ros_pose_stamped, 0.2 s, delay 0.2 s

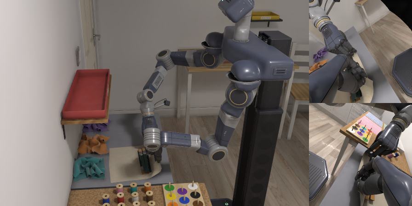R 385 -45 56, -12 0 -99, 0 100 0, 0, tips 16 47 121, 23 54 124, 5 53 124, -10 43 56, -22 42 51. L 383 92 58, -12 -5 -99, -1 100 -5, 0, tips 16 -43 123, 24 -54 125, 6 -54 124, -10 -43 56, -22 -42 51. Base. Camera 508 1289 942, -8 -89 -44, -100 9 0
right_pose: {position: {x: 0.3848, y: -0.0448, z: 0.0557}, orientation: {x: -0.001, y: -0.998, z: 0.001, w: 0.060}}
right_gripper: {position: 0.0000}
right_thumb: {thumb_x: 0.0158, thumb_y: 0.0468, thumb_z: 0.1214}
right_index: {index_x: 0.0234, index_y: 0.0535, index_z: 0.1243}
right_middle: {middle_x: 0.0050, middle_y: 0.0535, middle_z: 0.1237}
right_ring: {ring_x: -0.0097, ring_y: 0.0431, ring_z: 0.0558}
right_little: {little_x: -0.0217, little_y: 0.0419, little_z: 0.0510}
left_pose: {position: {x: 0.3831, y: 0.0923, z: 0.0576}, orientation: {x: 0.001, y: -0.998, z: 0.026, w: 0.058}}
left_gripper: {position: 0.0000}
left_thumb: {thumb_x: 0.0161, thumb_y: -0.0430, thumb_z: 0.1228}
left_index: {index_x: 0.0237, index_y: -0.0540, index_z: 0.1254}
left_middle: {middle_x: 0.0057, middle_y: -0.0540, middle_z: 0.1238}
left_ring: {ring_x: -0.0098, ring_y: -0.0429, ring_z: 0.0557}
left_little: {little_x: -0.0219, little_y: -0.0419, little_z: 0.0508}
base: {forward: 0.0000, left: 0.0000, turn_left: 0.000}

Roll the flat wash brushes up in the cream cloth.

right_pose: {position: {x: 0.4037, y: -0.0439, z: 0.0615}, orientation: {x: 0.000, y: -0.996, z: -0.001, w: 0.093}}
right_thumb: {thumb_x: 0.0174, thumb_y: 0.0582, thumb_z: 0.1164}
right_index: {index_x: 0.0217, index_y: 0.0459, index_z: 0.1212}
right_middle: {middle_x: 0.0051, middle_y: 0.0464, middle_z: 0.1200}
right_ring: {ring_x: -0.0098, ring_y: 0.0433, ring_z: 0.0556}
right_little: {little_x: -0.0212, little_y: 0.0414, little_z: 0.0514}
left_pose: {position: {x: 0.4019, y: 0.0935, z: 0.0624}, orientation: {x: 0.002, y: -0.995, z: 0.027, w: 0.094}}
left_thumb: {thumb_x: 0.0174, thumb_y: -0.0584, thumb_z: 0.1164}
left_index: {index_x: 0.0213, index_y: -0.0437, index_z: 0.1213}
left_middle: {middle_x: 0.0054, middle_y: -0.0469, middle_z: 0.1201}
left_ring: {ring_x: -0.0099, ring_y: -0.0431, ring_z: 0.0554}
left_little: {little_x: -0.0214, little_y: -0.0416, little_z: 0.0510}
